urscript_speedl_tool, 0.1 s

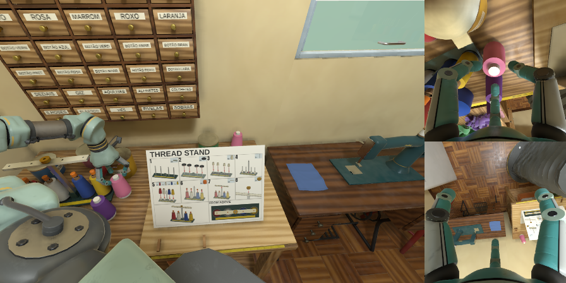R 456 128 -19, 0 100 0, -82 0 57, 142, tips 0 -82 147, 71 41 147, -71 41 147. L -396 566 456, 0 100 -3, 96 1 28, 54, tips 0 35 147, 31 -18 146, -29 -17 146. Base. Camera 1533, 0 65 76, 100 0 0

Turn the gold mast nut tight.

speedl(in_tool([0.000, 0.000, 0.000, 0.00, 0.00, 0.00]), a=5) # right
rq_move(0) # right
set_thumb([0.000, 0.000, 0.000]) # right
set_index([0.000, 0.000, 0.000]) # right
set_middle([0.000, 0.000, 0.000]) # right
speedl(in_tool([-0.140, 0.007, -0.105, 0.00, 0.00, 0.00]), a=5) # left
rq_move(145) # left
set_thumb([0.000, 0.000, 0.000]) # left
set_index([0.000, 0.000, 0.000]) # left
set_middle([0.000, 0.000, 0.000]) # left
set_base([0.000, 0.000, 0.00])
